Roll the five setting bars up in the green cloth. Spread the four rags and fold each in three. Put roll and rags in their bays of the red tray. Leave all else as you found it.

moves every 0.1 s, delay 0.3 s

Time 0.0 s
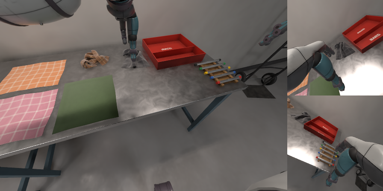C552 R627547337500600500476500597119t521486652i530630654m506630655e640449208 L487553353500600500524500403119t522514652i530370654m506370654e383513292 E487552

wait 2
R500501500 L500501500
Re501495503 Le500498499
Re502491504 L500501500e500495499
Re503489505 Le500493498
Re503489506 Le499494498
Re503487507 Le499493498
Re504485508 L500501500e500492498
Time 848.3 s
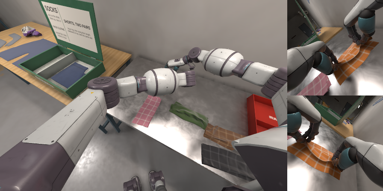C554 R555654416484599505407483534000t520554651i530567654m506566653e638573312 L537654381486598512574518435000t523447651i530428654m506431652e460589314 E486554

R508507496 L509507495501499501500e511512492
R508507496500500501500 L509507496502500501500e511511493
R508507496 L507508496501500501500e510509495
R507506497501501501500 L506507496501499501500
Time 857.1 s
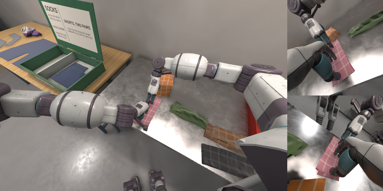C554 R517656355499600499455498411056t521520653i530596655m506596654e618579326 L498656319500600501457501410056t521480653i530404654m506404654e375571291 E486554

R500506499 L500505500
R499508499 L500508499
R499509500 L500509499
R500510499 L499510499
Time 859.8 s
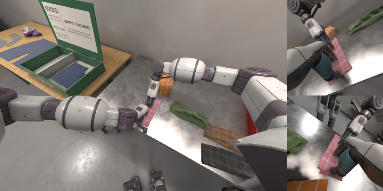C554 R517664354499600500455499411044t521526653i530589654m506592654e617583326 L498664320501600502457502410043t522472652i530410654m506408654e375576289 E486554

R499500499499500500500t500500501i500494499 L501501501t500497500i500508499m500507500
R499500498t499495503i500498501m500497501 L501500502t499503502i500502500
R499500498t499492503i500500501 L501500503t499506503i500500501m500502501
R499500498t499493503i500501501 L501500503501500500500t499507503i500499501
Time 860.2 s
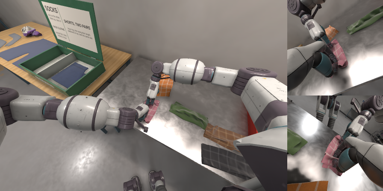C554 R516664353499600499455499411005t524553647i530575651m506581652e617583325 L499664320501600502457502410004t524446646i530427651m506418652e376576289 E486554

R499500498499500501500t499493502i500503501m500501501 L501501503t499508504i500497502m500499502
R499501497t499491503i500505502m500502501 L501501502t499513505i500493503m500498502
R499501498t499490503m500502502 L501501502501500499500t499512504i500495502
R499501498499500500500t499494502m500501501 L500501502t499507502m500500501
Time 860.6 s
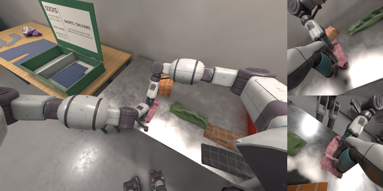C554 R516664352499600498455498411010t522545650i530574652m506578653e617583325 L499664321501600503457503410007t523451649i530426652m506423653e376576290 E486554

R499502498m500501500 L500501503t500499500i500501500e500500501
R499503499499500501500t500508499i500495499m500497499 L500501504501500500500t500490498i500505499m500503499e501499502
R499503499498500501500t502520494i500487496m500494498 L501501503502500499500t502481495i499511497m500505498e500501501
R499503498498500501500t503530489i500481493m500491497e499500501 L501501502t503473490i499517494m501508496e500502499
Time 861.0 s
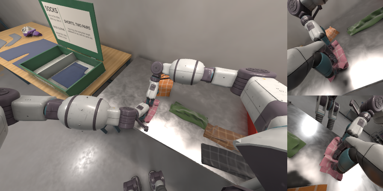C554 R515664351499600497455497411019t522539652i530578654m506580654e617584325 L500664322502600504457504410021t522462653i530421654m506421654e376577290 E486554

R499502498498500501500t503525490i499484494m500491497 L501500501501500499500t503475490i499517494m501508497
R500500500498500501500i499486495 L500500501502500499500m500507497
R500502499497500501500 L500502500502500499500t502484493i500513495m500504499
R500500500497500501500t502520491i500484494m501494498 L500501500502500499500t502488495i500511496m500503499
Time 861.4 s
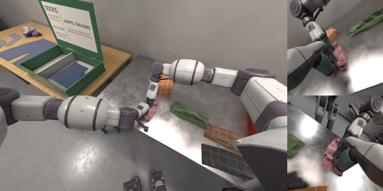C554 R515664350497600495455494411001t523551650i530571652m506573652e617584325 L500664323503600506457506410000t522447649i529428653m506428652e376577290 E486555

R500501501497500502500t502521491i500483494 L500501500503500499500t502484494i500513495m500504499
Rm501493498 L500501500503500499500t503481492i500516494m500505498
R501501501499500501500t502522491 Lt503479491i500517494m500506498
R501501500499500500500i499482493m500493497
